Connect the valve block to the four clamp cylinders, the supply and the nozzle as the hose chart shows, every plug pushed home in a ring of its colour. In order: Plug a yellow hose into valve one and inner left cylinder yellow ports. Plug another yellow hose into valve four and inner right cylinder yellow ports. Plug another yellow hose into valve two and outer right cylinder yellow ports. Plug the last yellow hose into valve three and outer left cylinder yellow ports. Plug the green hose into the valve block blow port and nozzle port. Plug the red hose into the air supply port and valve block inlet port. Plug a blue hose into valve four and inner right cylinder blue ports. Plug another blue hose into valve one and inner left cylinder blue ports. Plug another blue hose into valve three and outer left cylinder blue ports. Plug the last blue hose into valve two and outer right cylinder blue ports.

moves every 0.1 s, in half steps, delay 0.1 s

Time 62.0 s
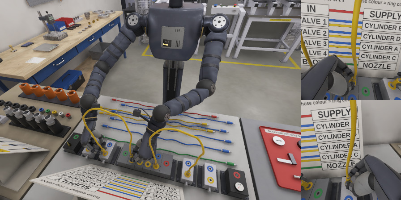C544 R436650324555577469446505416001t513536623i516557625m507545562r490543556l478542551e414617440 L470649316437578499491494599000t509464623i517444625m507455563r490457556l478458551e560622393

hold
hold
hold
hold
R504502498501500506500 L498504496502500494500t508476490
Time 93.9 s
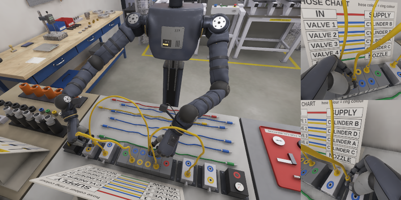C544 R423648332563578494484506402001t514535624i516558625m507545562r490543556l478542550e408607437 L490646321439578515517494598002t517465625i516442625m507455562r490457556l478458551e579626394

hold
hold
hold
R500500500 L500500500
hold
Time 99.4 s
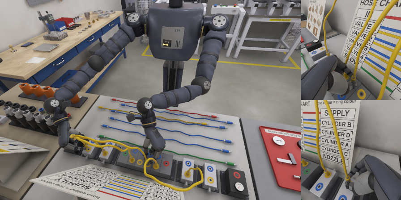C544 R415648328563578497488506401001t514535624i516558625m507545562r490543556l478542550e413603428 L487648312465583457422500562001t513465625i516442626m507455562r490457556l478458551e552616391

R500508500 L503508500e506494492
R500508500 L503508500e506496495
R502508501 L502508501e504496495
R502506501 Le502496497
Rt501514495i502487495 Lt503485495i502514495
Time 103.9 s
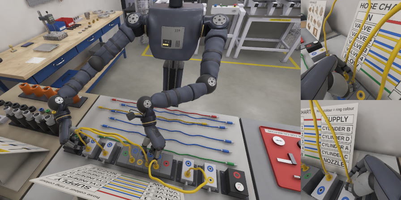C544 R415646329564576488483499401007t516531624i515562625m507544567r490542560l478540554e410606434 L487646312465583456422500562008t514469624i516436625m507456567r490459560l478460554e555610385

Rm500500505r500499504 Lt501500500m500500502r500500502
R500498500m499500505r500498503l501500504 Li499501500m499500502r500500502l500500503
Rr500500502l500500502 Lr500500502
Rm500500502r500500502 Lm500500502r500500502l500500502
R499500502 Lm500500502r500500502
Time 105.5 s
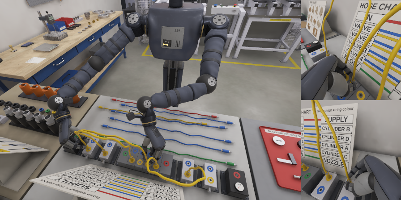C544 R415646329565575488483499401000t515536624i516558626m507543574r490540566l479539559e410606434 L487646311465583456422500563001t515465624i516443626m506456574r490460566l479461560e555610385

R498500499t500505500i501495500 L503500500i500506500
R498502499t500505500i500494500 L503502502t500495500i501507499
R498508499497500500500t500506498i500494498 L503510502498500496500t500494498i501508498
R497516498494500501500t501513496i502487496m500500497r500500497l500500498 L503516502496500495500t501487496i502514496m500501498r500500498l500500498
R498516499496500502500t501518494i503482494 Lt502481493i504520492m500500497r500500497l501500497
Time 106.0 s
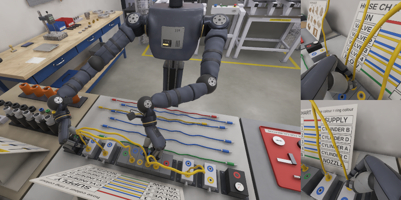C544 R415646329564575487483497402000t515537625i516555626m507543574r490540566l479539559e410607434 L487646312466582455422502563000t515464625i516447626m506456574r490460566l478461560e556610385

Rt502520493i504480492m500500497r500500497l501500497 Lt502476491i504524490m500500497r500500497
R498514499t502523491i504479491m500500497r500500497 Lt503475490i505524489m500500497r500500497l501499497
Rt501521493i503482493m500500497l501501498 L500512497501500498500m500500497r500500497
Rt501516495i503485495m500500497r500500497l500500498 Li504523489m500500497r500500497l500500498
Rt500518494i501484494m500500497l500500498 Lm500500497r500500497l500500498
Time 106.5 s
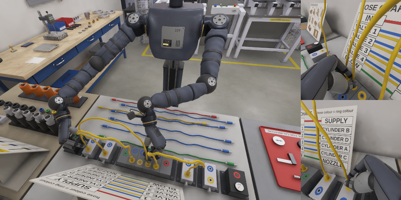C544 R414646329564576486483496402000t518537626i521554627m507543569r491540561l479540555e410607434 L487646312466582454422503563000t515464625i517448626m506456569r490460561l479460555e556610386

Rt498513496i497489496m500501498r499501498l500501498 L501512498m500500497l500500498
Rt498513496i498490496m500501500r499501500l500501500 Lm500500497r500499497l500499498
R501512498m500500502l500500501
R501520498497500500500t500514496i501488496r500500501e498504506 L500520497499500494500m500499498l500499498
R501530498492500501500t501515495i502486495 L501530496494498491500m500499498r499499499e490496500
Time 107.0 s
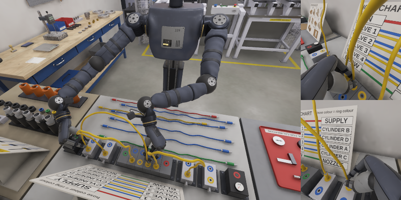C544 R415646328564575485483495402000t515537625i516554626m507544568r490541560l478540554e410607435 L487647312467582454422504563000t515464625i517448626m506456564r490459557l478459552e555610386

R499538502490500503500 L501538496494498488500e489496502
R499546502489500504500t500517494i502484494m500500499r500501499l500500499 L501544496497500488500e486500505
R500546500t501518494i503482494m500500498 L499546494500500490500r500498499e489502504
R503542500t499518494i503480493 L499544494e492500501
R504534495t498519493i502479492r500500499 L502540491e494498501
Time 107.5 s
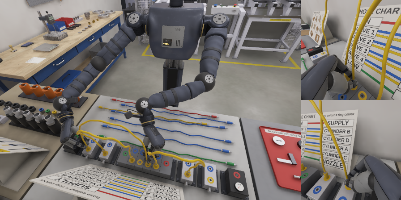C544 R414649329563574477482485403000t520538625i520555627m507544567r490542559l478540554e410611438 L487649312472581448423514562000t516462625i517448626m506455563r490457556l478459551e553608385

R506532492t497521492i499478491m500501499l501501499 L504536491e497496500
R504530491t497522491i500477490m500501498r500501498 L509534492e501498498
R502532491 L510536493e505500496
R499532492t498523491i502474489l500500499 L509536494e506502499
R496532495t500524490i505473488m500500499r500500499l500500499 L507534498
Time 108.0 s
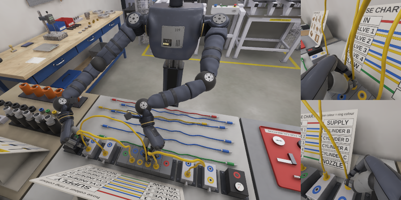C544 R414648329563574477483485403000t517539625i516556627m507545565r490542558l479541553e411610437 L487649312472580448423514562000t517463625i517448626m506455563r490457556l478459551e554605383

R499526494509500502500 L506528495507498500500
R502516494513500500500 L504518491511498506500
R502512494513500500500m500500499r499501499l500501499 L504514491511498506500
R502510494510500500500 L503510492508500503500
R504510495 L504510495
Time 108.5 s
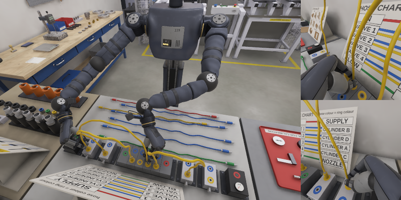C544 R414648329564575483483492402000t517539625i516555627m507545563r490543556l478542551e410608436 L487648312469582452422507562000t517463625i517448626m506455563r490457556l478459551e556605383

hold
R502510497
hold
hold
hold
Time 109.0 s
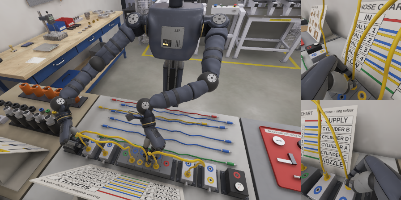C544 R414648329564575483483492402000t517539625i516555627m507545563r489543556l478542551e410608436 L487648311468582452422507563000t517463625i517448626m506455563r490457556l478459551e556605383

hold
hold
R502504497 L504506498
R500496497t500519493i504480492m500500501r500499501l501499501 L506498499t501482493i503518492m500500502r500501502l500500501
R484484501t499505497i501495497m500499506r500500503l501498505 L514486511t499495497i500503497m500501506r500503503l501502503
R473472510t498492499i499509499m500499509r501498508l501498507 L526476529t499506500i499490500m500503509r500502508l501502505
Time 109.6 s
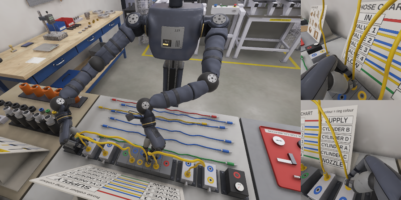C544 R413647329564575484483493402000t517539625i516556627m507544565r490542558l479541553e409607436 L488647312469582453422506563000t516463624i516447626m506456565r490458557l478459552e558605382

R476466542t498489500i499510499m500499508r500499504l500499503 L533470557t499508500i499488500m500501508r500501505l501502507
R492472581500500503500i499511500m500500505r500500502l500500502 L534472582501502498500t499508500i499488500r500500503e554510495
R506486599501500508500i500504500r500500502l500500502 L526484586508508493500t499504500i499495500r500500502l500500503e544506495
R517494595502502514500t500499500r500500502l500500502 L518496576515514486500t500501500m500500501r500500502e532502497
R522502581506502519500r500500502 L516502559522518481500m500500501r500500502e524496495
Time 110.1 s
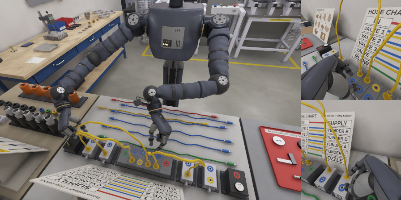C544 R411642345560579483482493402010t515529624i515565625m507544574r490541564l478540558e397606458 L495642329470585457425507566010t515471624i515435625m506457573r490460564l479461559e570607381

R520500567506502522500r500500501 L521502546523520480500r500500502
R518498553505500524500r500499501l501499501 L531500533521520478500
R511496543505500526500r500499501 L535498523520520477500
R501500528505502526500 L536498509520520477500
R492500514505502526500 L532498497518522476500
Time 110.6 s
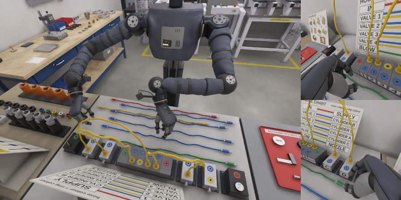C544 R414642361540591486482493402010t515529624i516565625m507544574r490541565l479539560e391597472 L503642340482596478440507580010t515471624i515435625m507457574r490460566l479461559e576604379

R491500506505502526500 L533500489516522475500
R492498501505502526500 L534500488516520475500
R494498505505502526500 L536500492515520474500
R494498511505502526500 L535500496513520472500
R495498516505504526500 L536500502512520474500
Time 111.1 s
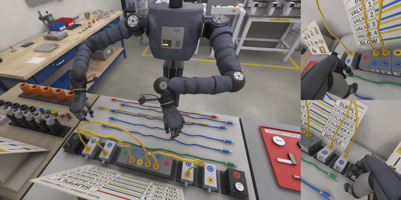C544 R411642363516598490482493402010t515529624i516565625m507544574r490540566l479539560e390595471 L513642338504600495459506591010t515471624i515435625m507457574r490460566l479461559e581598376

R497500520507504528500 L537500507510520473500e518476493
R499500524507502528500 L538502516509520472500
R500500527505502526500 L538502519509520472500
R499504532505502526500 L539504524509522472500
R501506536505502526500 L541506528507522470500
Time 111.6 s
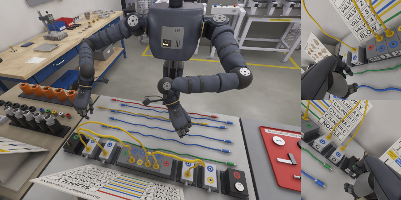C544 R409642370491599495480493402010t515529624i516565625m507544574r490540566l479539560e390594472 L524643342529596501479506597010t515471624i515435625m507457574r490460566l479461559e586594375

R501508538505502526500 L542508531504520471500
R500512540507502528500 L541510533503520472500e514478495
R502516541508504526500 L542516534501520471500e512464491
R503516542506504525500 L543518537500520470500e503456490
R502518544505502526500 L544518538500520470500e496452489
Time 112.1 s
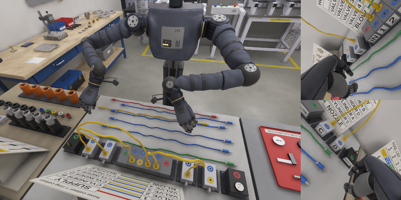C544 R409645381466594501479494402010t515529624i516565625m507544574r490540566l479539560e390595475 L537645350554584495500506600010t515471624i515435625m507457574r490460566l479461559e589587374

R501520546507502528500 L544518538500520470500e490456490
R501522546507502528500e502506501 L547522540499520472500e489470494
R501524546507502530500 L549524541498518473500e494490498
R500524547508504533500 L553524542497514480500e508508503
R503526550508504533500 L555524541498508489500e515506504
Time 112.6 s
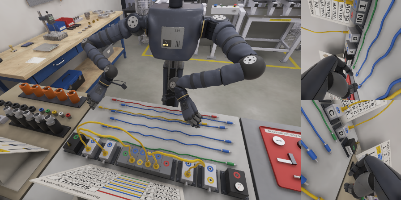C544 R408650394442581507479494402010t515529624i516565625m507544574r490540566l479539560e391597476 L550650361572567481520506598010t515471624i515435625m507457574r490460566l479461559e589581373

R505524544507504530500 L545522536499502494500e507498500
R507520535506502525500 L531518533e496496499
R506520529506502519500 L517516530501500498500e487496498
R505518526503502512500 L509514529e479492494
R504512518 L504508518e482496497
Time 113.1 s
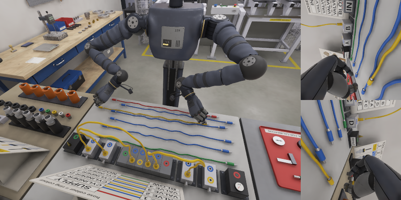C544 R409655404425565513478494403010t515529624i516565625m507544574r490540566l479539560e393604475 L560656370574564479523506597010t515471624i515435625m507457574r490460566l479461559e587580372

R502502507502500501500
hold
R501500498
hold
hold
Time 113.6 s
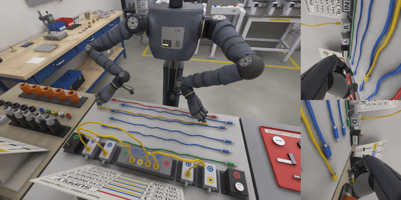C544 R409656406424564514478495403010t515529624i516565625m507544574r490540566l479539560e393604476 L560656371574564479523505597010t515471624i515435625m507457574r490460566l479461559e587580372

hold
R500502500
hold
R500500500
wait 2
R500520500 L502520501t500497499i500503499
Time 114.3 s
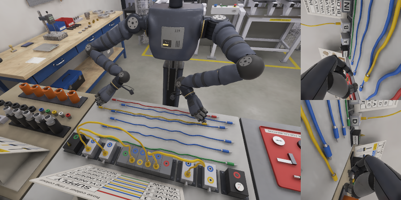C544 R409656405425564513478494403010t515529624i516565625m507544574r490540566l479539560e393604476 L560657371574564479523506597010t515471624i515435625m507457574r490460566l479461559e587580372

R500538500500498500500 L503540502500502500500t501491498i502509498m500500498r500500498l500500499
R500544500 L503544502t500497499i500503499m499500500r500501500l501500500
R500540500 L503538500t501492498i501508498m500500498r500500498l500500498
R500530500 L500530500t499505501i499496501m500500501r500500501l500500501
R499520502 L500520500t500498500i500502500m500499500r500499500l500499500
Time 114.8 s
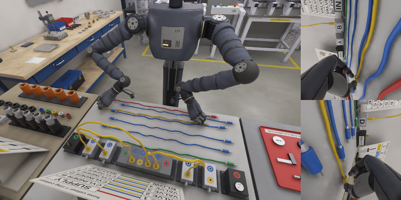C544 R409666405424564513478495402010t515529624i516565625m507544574r490540566l479539560e395608476 L561666372574564479523505597000t515464623i516442624m506457573r490460565l479461558e585587373

R502510501 L500512500t501496499i501504499m500500497r500500497l500499498
Lt501493498i501505498r500500497l501500497
Lt501495499i501504499m500500497r500500497l501500498
Lt501497500i500503500m500500497r500500497l501499498
Rt502499500 Li500502500r500500498l500500498
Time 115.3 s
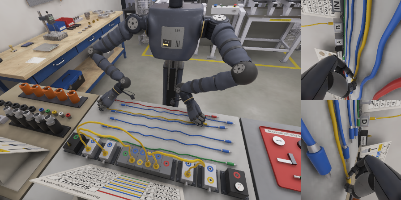C544 R409667406424564513479494402010t514530624i516565625m507544574r490540566l479539560e396609476 L560667372574564478523506597001t514466623i516442624m506456568r490460561l479460555e585587373

L502506501t501500500i500499500m500501500r499500500l501500500
Lt501506501i500492501m500500502r500500502l501501502
Rt503499501 Lt500511501i499489501m500499504r500501503l500501504
Rt503499501 Lt500510501i499488502m500499504r500501503l500501504
Li499487502m500500502r500500502l500500502
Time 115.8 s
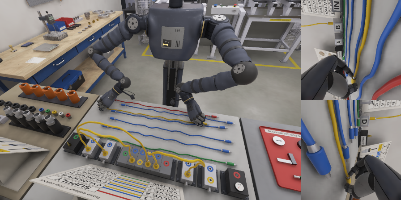C544 R409667406424564513479494402010t514530624i516565625m507544574r490540566l479539560e396609476 L561667372574564478523506597013t514475625i515437624m507456572r490461564l479461558e585588373

Rt503498500 Lt501504500i500487502m500500502r500500502l500500501
Li500488501r500499501
Li500490501m500501501r500499501
Rt504498501 Li500491501
Lt502501500
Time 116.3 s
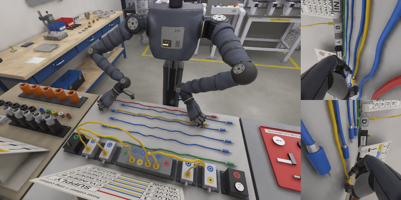C544 R409667406424564513479494402010t514529624i516565625m507544574r490540566l479539560e396609476 L560667372574564478524506597021t514477624i514426625m507457574r490460566l479461559e585588373

Li500496501
Li501497501
Lt503501500i501498501
L501502498i501499500
L501494498t503500500i501500500
L501486498e502484497
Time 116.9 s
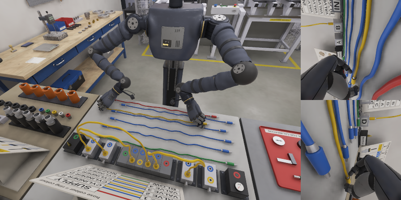C544 R409667406424564513479495402011t514529625i516565625m507544574r490540566l479539560e396609476 L560666372574564478524506597022t516478624i515426626m507457574r490460566l479461559e585587373

Rt504499500 L501488498t500499500i501501500e500486497
Lt499499500i500503500
Rt505499500
Lt499499500
Rt505499500 Li499501499
hold
Li500501500
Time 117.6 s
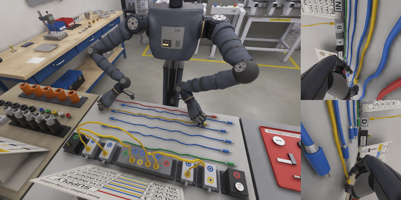C544 R409667406424564513479495402011t515528624i516565625m507544574r490540566l479539560e396608476 L561665372574564479524505597018t515477624i515429625m507457574r490460566l479461559e585585373

hold
L501500498
Rt505500501
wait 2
Lt500496500i500505500
hold
Rt505500500 Lt500496500i500505500
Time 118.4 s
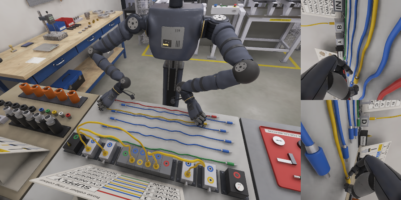C544 R409667406424564513479495402011t515529625i516565625m507544574r490540566l479539560e396608476 L561665371574564479524505597014t515474624i515433626m507457574r490460566l479461559e585585373

Lt500497500i500504500
Lt500497500
Lt500499500i500503499
Lt500492498i501509497m500500499r500500499l500500499
Lt499499500i500503500m499500500r499500500l501500500
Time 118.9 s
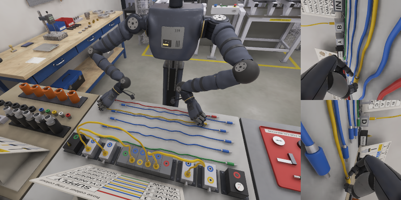C544 R409667406424564513479495402011t515529625i516565625m507544574r490540566l479539560e396608476 L561665371574564479524505597008t516470624i516438625m507457574r490460566l479461559e585585373

Lt500493498i501507498m500500499r500500499l500500499
Lt501488496i502511496m500500497r500500497l501500497
L500502500t500502501i499495501m500500501r500500501l500500501
Rt505500499 L500508500i498490503
L500512500t499509503i498488503r500500502l500500502
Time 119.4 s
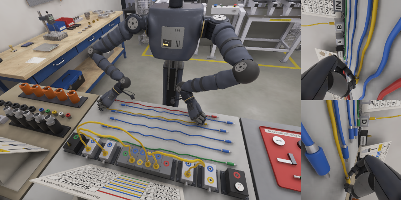C544 R409667406424564513479495402010t515529625i516565625m507544574r490540566l479539560e396608476 L561665372574564479524505597000t515464623i516443624m506457573r490460565l479461559e585586373

R500504500 L498514499t500506502i499496501
L498510499t500502500i500499500
Rt505501501 Lt501499500i500501500
hold
hold
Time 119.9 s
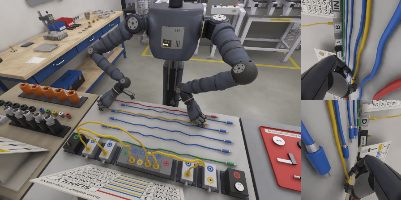C544 R409667406424564513479495402010t515529624i516565625m507544574r490540566l479539560e396608476 L561667371574564478523506597008t514470625i515436626m506457574r490460566l479461560e585587373

L500504500
Rt501505500i500496500 Lt502493500i501506500
Rt500505500
Rt500505500i500495500 Lt501493499i501508499
Rt501505500i500495500 Lt502497499i500503499
Rt502505500i501495500 Lt503491497i502509497m500500499r500500499l500500499
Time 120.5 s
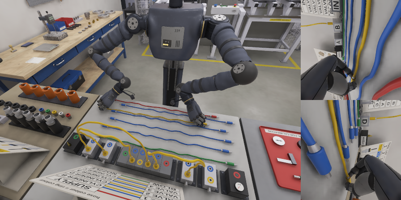C544 R409667406424564513479495402003t513534625i516560626m507544574r490540566l479539560e396609476 L561667371574564478524506597002t513466625i516440626m506457574r490460566l479461560e585587373

Rt502502499i500498499 Lt503485495i502515495m500500497r500500497l501500497
Rt502508497i501493497m500500499r500500499l500500499 Lt503481494i503519493
Rt503514495i502487495m500500497r500500497l500500497 Lt503482494m500500497r500500497l501499497
Rt503513496i502489496l501500497 Lm500500497r500500497l501500497
Rt502510497i501491497m500500497r500500497 Lm500500497r500500497l500500498
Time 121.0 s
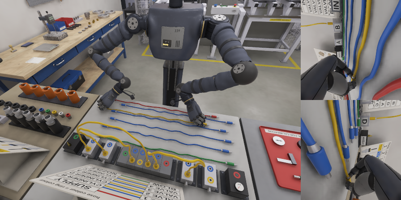C544 R409667406424564513479495402001t513535624i516558625m507544572r490540563l479539557e396609476 L561667371574564478524506597000t513464624i516442626m506456570r490460562l479461556e585587373

Rt502507498i501493498m500500497r500500497l501501497 Lm500500497r500500497l500500498
Rm500500497
Rm500500497r500500497l500500498 Lm500500497r500499497l500499498
Ri501493498m500500497r500501497l500500498
Lm500500497l500499498
R501498498t503510497i502490497m500500497l500501498 L499500502t505477490i505524489m500500497r499499499
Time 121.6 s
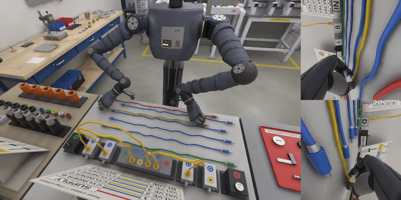C544 R409667406424564513479494402001t513535624i516559625m507544567r490541558l479540553e396609476 L561667371574564478524506597000t513464624i516442626m506456566r490459557l479460552e585587373

R507492498t503511497r500501498 L493494502t505475489i505525488m500499498l500499499
R510482497i502489497m500501498l500501499 L490484503t504478491i504523490m500499498r500499499
R510472497m500501498r499501499l500501499 L490474503t503486495i503515494r500499499l500499499
R506454492500500497500 L491460496500500503500t503489497i501512496r500499499
R502434481498500489500 L492440481501502508500r500499499e520444493
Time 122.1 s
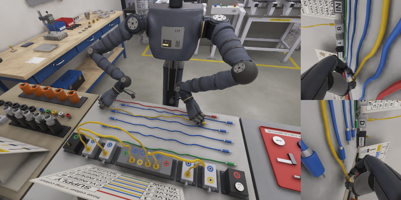C544 R411663405425564513479495402002t514535624i517558626m507545563r490542556l478541551e395607475 L559663372573564479524505597001t513464624i518442626m507455562r490458556l478458551e585584373

R498432473496500479500 L493438472504502515500t504488496
R495448474494498471500 L496454472509500524500t504487496
R495466474495498466500 L499470472512500531500
R498472473496500465500 L500474470512502534500t503487496
R498476469499500464500 L498478469513502532500
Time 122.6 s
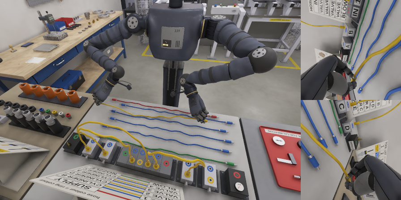C544 R410650398442581510478496402002t514535624i517558626m507545563r490542556l478541551e390596477 L557651365558579483524504597001t514465624i516442626m507455562r490457555l478458550e602570374

R499480467499500464500i501490496r500501499 L496482465516502532500e574466528
R499482464502502464500t501513496i501488495 L496484462518502533500t502485495i502514495
R500486463502502464500t501512496i501490496 L497486460519500532500t503482494i503517493
R503488462502504464500t502513496i502489496 L499488462519500532500t503480493i503519492
R506490462502504464500t502511496i502490496 L498488459519500532500t504477491i504522490
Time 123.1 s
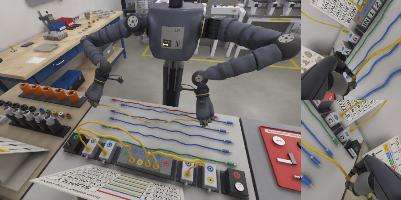C544 R412645388472595511477505403002t514535624i516558625m507545563r490543556l478541551e389592476 L555647355532595497525495597001t514465624i516442626m507455562r490457555l478458550e620564383

R507490460502504464500 L498492459519498532500t504475490i504523490
R508492459502506464500t502511497e502504477 L498494459519498532500t505474489i505524489
R511494458501506466500 L498496459519498532500t504476490i504522490
R514496458501506466500 L498494459516496532500t504474489i504524488e524502518
R515498459498508466500 L501496461515496534500t503481493i503518493e521504516
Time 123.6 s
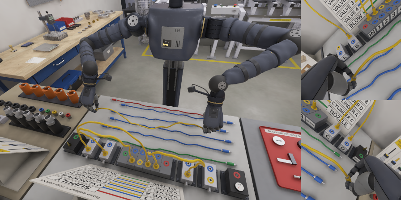C544 R415643377506599513475514404002t514535624i516558625m507545563r490543556l478541551e390595469 L553646345503599515526485595000t513464624i516442625m507455562r490457555l478458550e629564389

R520498460496508465500 L501498461515496534500t504484495i503516494e518506513
R524498461493508465500 L502500464512496534500t503487496i502513496
R527502463491508466500 L501502466511496536500t503488496i502512496
R532502464489510467500 L502500467509494534500
R536502465489510467500 L503502470509494534500
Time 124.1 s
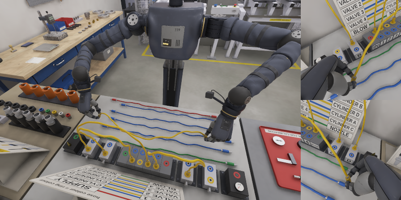C544 R423643366538592507474518405002t514535624i516558625m507545563r490543556l478541551e393599465 L552645335472592526528482594001t514464624i516442626m507455562r490457555l478458550e632568392

R542502467491508466500 L502502474509494534500
R552504467489508467500 L502502477509494534500t502487496i502514495
R567502463490508473500 L501502476509496529500t502488496i502513495
R583502459492506484500 L496502475503498520500
R592500454492504494500 L492500474497500510500
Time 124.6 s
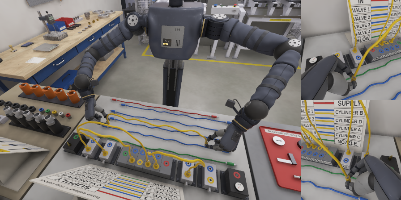C544 R439643356563578496472518406002t514535624i516558625m507545563r490543556l478541551e399608459 L551645328446578532529482594001t514465624i516442626m507455562r490457555l478458550e633577393

R593500449 L488500469495502504500i502512496
R589500447494502501500 L487500463496502502500
R587498443493502502500 L487500458496500502500
R586500442495502504500t502512496i501488496 L485500454494500501500e470508477
R584498438493502502500e554516431 L484498451493500502500e463510473
